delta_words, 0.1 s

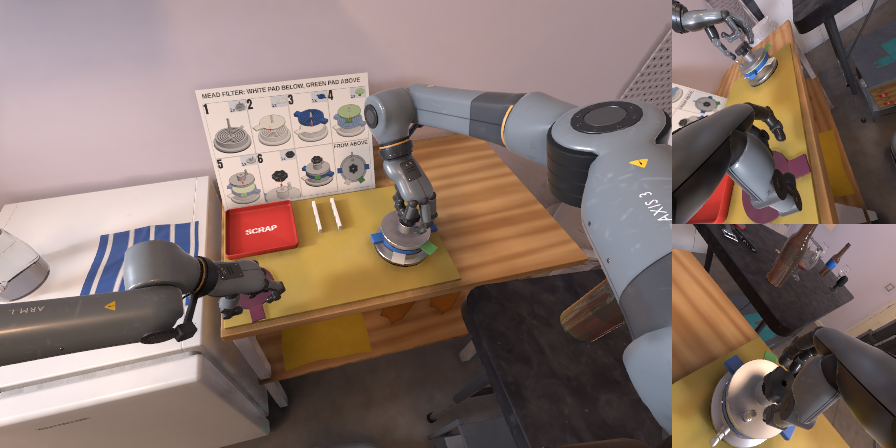R 159 507 452, -1 100 -1, 51 0 -86, 59, tips 17 9 124, 27 84 125, 6 84 124, -13 40 67. L -161 577 276, -1 100 0, -85 -1 -52, 27, tips 17 -16 108, 27 -76 109, 6 -44 75, -13 -40 67. Base. Head -5 50. Camera 628, 0 77 64, 100 0 0

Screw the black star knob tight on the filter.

R up 1 away 1 tipaway 1 ccw 28 open 1t500500500i500501500m500500500r500500500 L right 0 open 1t500500500i500500500m500500500r500500499 B500500500 E500499
